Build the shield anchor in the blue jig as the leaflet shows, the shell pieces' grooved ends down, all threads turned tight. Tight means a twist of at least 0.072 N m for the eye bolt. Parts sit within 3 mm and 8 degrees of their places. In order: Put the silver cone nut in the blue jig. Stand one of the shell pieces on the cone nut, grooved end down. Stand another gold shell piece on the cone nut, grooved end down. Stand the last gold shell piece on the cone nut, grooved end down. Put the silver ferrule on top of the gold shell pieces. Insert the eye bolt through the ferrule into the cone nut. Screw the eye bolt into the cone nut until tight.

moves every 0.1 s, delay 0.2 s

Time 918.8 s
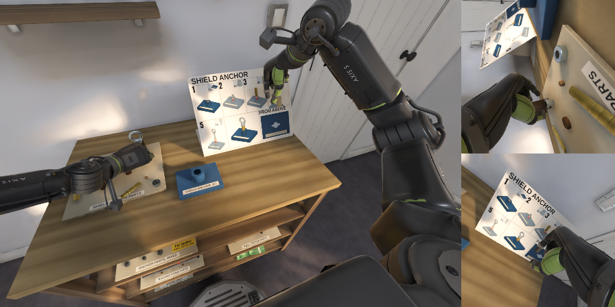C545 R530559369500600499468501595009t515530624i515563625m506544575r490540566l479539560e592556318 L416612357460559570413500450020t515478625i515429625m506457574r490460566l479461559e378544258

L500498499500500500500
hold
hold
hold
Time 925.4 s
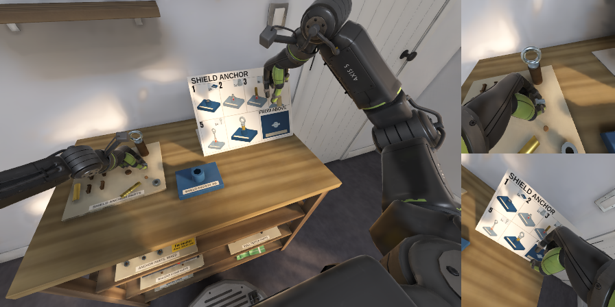C545 R530559369500600499468501595009t515530624i515563625m506544575r490540566l479539560e592555318 L418617353538590522550500414003t515466624i516440625m507455563r490457556l478458551e376553257

L500498499t501493498i501507498
L500497499t500498499i500502499
Lt500501500i500499500
Lt500503500i500497500
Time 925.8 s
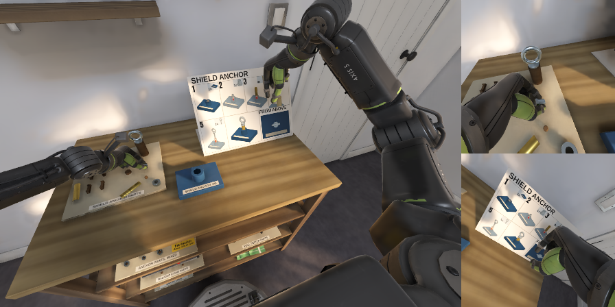C545 R530559369500600499468501595009t515530624i515563625m506544575r490540566l479539560e592555318 L417617353539590522551500414004t515466624i516439625m507455563r490457556l478458551e376553256

Lt500505500i500495500
L500499499499500501500t500509500i500491500m500502503r500501502l501502503
L502499499496500507500i499493500m500501503r500502506l500501503
L503498500492500513500t500505500i499496500m500502508r500502506l500501504
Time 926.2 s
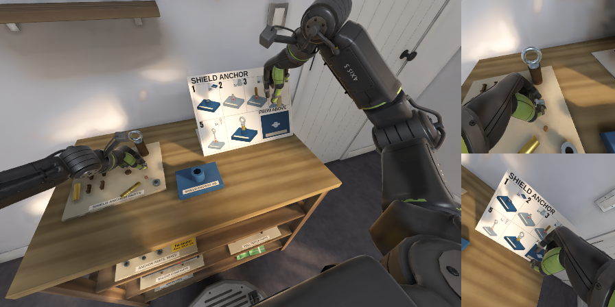C545 R530558369500600499468501595009t515530624i515563625m506544575r490540566l479539560e592555318 L417617353538590522551500414009t515470624i516436625m507455563r490457556l478458551e376553256

L505498501488501521500m499501507r500501503l500501502e520481529
L506497502485501527500m499500506r500500502l501502503e530477538
L507497503483501530500m500500502r500500502l501502503e539480543
L507499502482501531500m500499502l501500504e545484542
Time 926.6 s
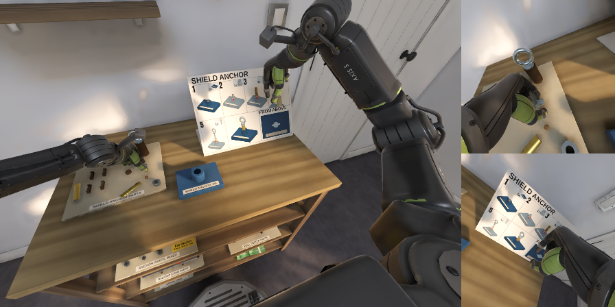C545 R530559369500600499468501595009t515530624i515563625m506544575r490540566l479539560e592556318 L418617354516598509550500413017t515476624i515430625m506458571r490459562l478460555e381549264

L507500502483501530500r500500502l500500502
L506502502483501530500r500500502
L505502502483501529500m500500501l500500501e551513532
L505503501484501528500m500500501e547519524
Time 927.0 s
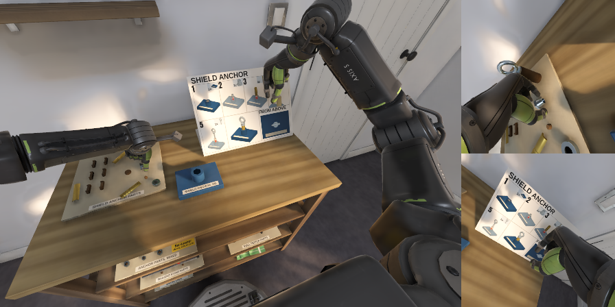C545 R530559369500600499468501595009t515530624i515563625m506544575r490540566l479539560e592555318 L419616354465592481549500413018t515476624i515430625m506457573r490459565l478461559e405542284

L504503500487501524500e542521519
L503502500490500519500e532522512
L501501499494500512500
L500501499496501507500e511513503
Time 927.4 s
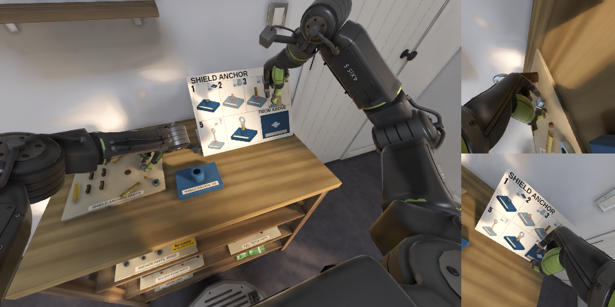C545 R530559369500600499468501595009t515530624i515563625m506544575r490540566l479539560e591555318 L420617354435568465548500412018t515476624i515430625m506457574r490459566l478461560e422550292

hold
L500500499500500501500
L499498499e500506500
Le500504500
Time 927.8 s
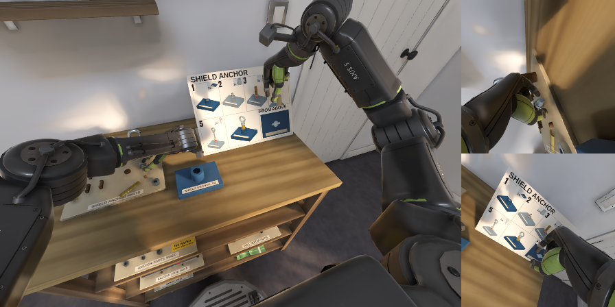C545 R530558369500600499468501595009t515530624i515563625m506544575r490540566l479539560e591555318 L420616354431562463548500412018t515476624i515430625m506457574r490459566l478461560e425553293

L499500499500500500500
hold
hold
hold
